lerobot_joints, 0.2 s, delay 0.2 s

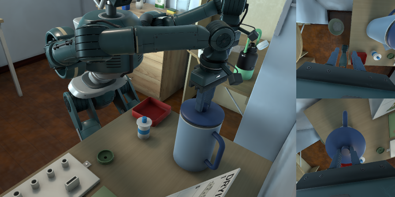R joints 117 6 -103 63 -62 94 -125, 514 -4 989, 0 1 -100, 0 -100 -1, 26. L joints 128 43 -102 101 119 -99 57, 418 190 1018, 0 0 -100, 0 -100 0, 40. Torso joints 252. Base. Camera 813 -493 1387, -61 55 -58, 64 76 5
{"right_j1.pos": 117.1, "right_j2.pos": 5.6, "right_j3.pos": -102.5, "right_j4.pos": 62.8, "right_j5.pos": -61.7, "right_j6.pos": 93.9, "right_j7.pos": -124.6, "right_grip.pos": 24, "left_j1.pos": 127.5, "left_j2.pos": 43.3, "left_j3.pos": -102.0, "left_j4.pos": 100.8, "left_j5.pos": 119.0, "left_j6.pos": -99.1, "left_j7.pos": 56.9, "left_grip.pos": 37, "t1.pos": 252.3, "forward.pos": 0.0, "left.pos": 0.0, "turn_left.pos": 0.0}

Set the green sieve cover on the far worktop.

{"right_j1.pos": 120.2, "right_j2.pos": 12.0, "right_j3.pos": -103.4, "right_j4.pos": 64.1, "right_j5.pos": -60.2, "right_j6.pos": 97.2, "right_j7.pos": -128.5, "right_grip.pos": 0, "left_j1.pos": 125.0, "left_j2.pos": 34.6, "left_j3.pos": -101.4, "left_j4.pos": 94.6, "left_j5.pos": 118.9, "left_j6.pos": -97.0, "left_j7.pos": 58.9, "left_grip.pos": 37, "t1.pos": 253.2, "forward.pos": -0.1, "left.pos": 0.1, "turn_left.pos": 0.0}
